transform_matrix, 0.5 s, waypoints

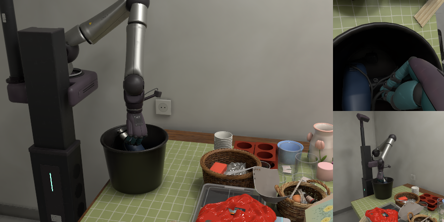R -39 -319 184, 38 42 -83, -61 -56 -56, 0, tips 14 43 124, 21 49 125, 6 48 125, -13 47 122, -27 49 109. Camera -1404 -808 865, 90 24 -36, 25 -97 -2
matrix: 0.699 -0.609 0.375 -0.039 -0.714 -0.561 0.418 -0.319 -0.044 -0.560 -0.827 0.184; gripper: 0.000; thumb: 0.014 0.043 0.124; index: 0.021 0.049 0.125; middle: 0.006 0.048 0.125; ring: -0.013 0.047 0.122; little: -0.027 0.049 0.109

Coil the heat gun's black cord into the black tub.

matrix: 0.541 -0.719 0.437 -0.032 -0.834 -0.391 0.388 -0.322 -0.108 -0.574 -0.812 0.178; thumb: 0.020 0.081 0.101; index: 0.018 0.026 0.114; middle: 0.005 0.037 0.119
